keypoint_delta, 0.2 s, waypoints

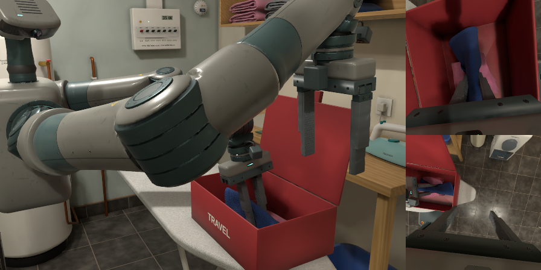R 215 197 589, 8 100 4, 46 0 -89, 98. L 133 446 844, 22 97 -6, -88 17 -45, 29. Base. Camera 1369, 0 25 97, 100 2 0

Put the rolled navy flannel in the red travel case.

R500500500 L500505500501499501493502497 B500500500
